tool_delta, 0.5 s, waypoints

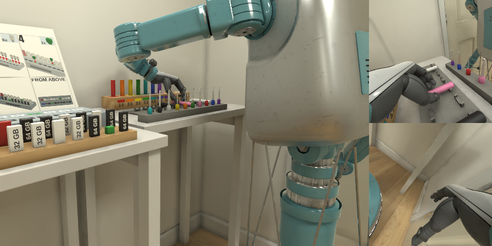R 533 540 1109, 0 100 0, -61 -1 80, 96, tips 15 -12 123, 21 106 124, 4 106 125. L -16 128 1125, 48 85 -22, -64 17 -75, 20, tips 15 -30 124, 24 -64 125, 6 -65 126. Base. Camera 962, 0 19 98, 100 -2 0

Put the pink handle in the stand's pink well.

R500500500t500500500i500500500 L496501507500500500491t500495500i500504500m500506499 B500500500
